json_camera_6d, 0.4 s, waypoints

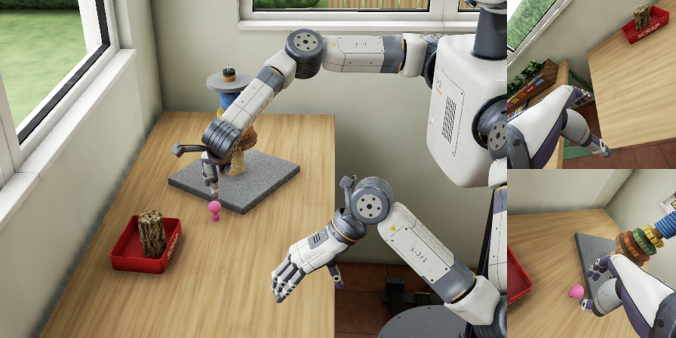R -105 47 1596, 3 86 51, -23 -49 84, 44, tips 15 17 124, 24 76 125, 6 76 125, -10 40 66, -21 39 59. L 105 221 1176, 3 86 51, 99 -8 7, 96, tips 15 12 123, 21 -106 124, 4 -106 125, -13 -107 122, -28 -104 102. Base. Camera 958, -3 -86 -51
{"right": {"position": [-0.105, 0.047, 1.596], "rotation": [-0.974, 0.141, -0.179, -0.225, -0.492, 0.841], "gripper": 0.044, "thumb": [0.015, 0.017, 0.124], "index": [0.024, 0.076, 0.125], "middle": [0.006, 0.076, 0.125], "ring": [-0.010, 0.040, 0.066], "little": [-0.021, 0.039, 0.059]}, "left": {"position": [0.105, 0.221, 1.176], "rotation": [-0.096, -0.507, 0.856, 0.995, -0.076, 0.067], "gripper": 0.096, "thumb": [0.015, 0.012, 0.123], "index": [0.021, -0.106, 0.124], "middle": [0.004, -0.106, 0.125], "ring": [-0.013, -0.107, 0.122], "little": [-0.028, -0.104, 0.102]}, "base": [0.000, 0.000, 0.000]}

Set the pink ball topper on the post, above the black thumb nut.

{"right": {"position": [-0.102, 0.084, 1.618], "rotation": [-0.974, 0.143, -0.177, -0.225, -0.493, 0.841], "gripper": 0.044, "thumb": [0.015, 0.017, 0.124], "index": [0.024, 0.077, 0.125], "middle": [0.006, 0.077, 0.125], "ring": [-0.010, 0.040, 0.066], "little": [-0.021, 0.039, 0.059]}, "left": {"position": [0.105, 0.221, 1.176], "rotation": [-0.096, -0.508, 0.856, 0.995, -0.076, 0.067], "gripper": 0.096, "thumb": [0.015, 0.012, 0.123], "index": [0.021, -0.106, 0.124], "middle": [0.004, -0.106, 0.125], "ring": [-0.013, -0.107, 0.122], "little": [-0.028, -0.104, 0.102]}, "base": [0.000, 0.000, 0.000]}
